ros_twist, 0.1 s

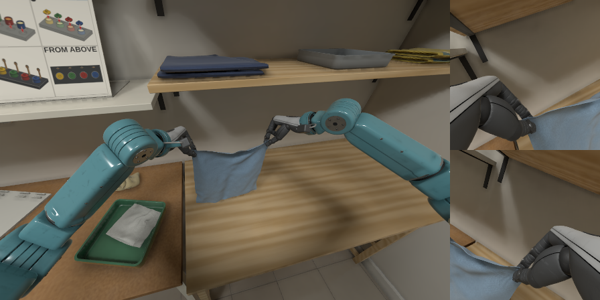R 547 -260 327, 17 37 -91, 97 11 23, 0, tips 15 40 125, 16 53 126, 6 45 63. L 541 2 328, 18 -43 -89, -97 6 -22, 0, tips 13 -39 124, 17 -50 125, 6 -45 63. Base. Head -12 38. Camera 146 -18 635, 77 -16 -62, -21 -98 0

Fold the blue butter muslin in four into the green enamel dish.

right_twist: {linear: {x: -0.019, y: -0.003, z: -0.026}, angular: {x: 0.01, y: 0.04, z: 0.00}}
right_gripper: {position: 0.000}
right_thumb: {thumb_x: 0.000, thumb_y: 0.000, thumb_z: 0.000}
right_index: {index_x: 0.000, index_y: 0.000, index_z: 0.000}
right_middle: {middle_x: 0.000, middle_y: 0.000, middle_z: 0.000}
left_twist: {linear: {x: -0.023, y: 0.001, z: -0.031}, angular: {x: 0.04, y: -0.01, z: 0.00}}
left_gripper: {position: 0.000}
left_thumb: {thumb_x: 0.000, thumb_y: 0.000, thumb_z: 0.000}
left_index: {index_x: 0.000, index_y: 0.000, index_z: 0.000}
left_middle: {middle_x: 0.000, middle_y: 0.000, middle_z: 0.000}
cmd_vel: {linear: {x: 0.000, y: 0.000}, angular: {z: 0.00}}
head: {pan: 0.00, tilt: 0.00}
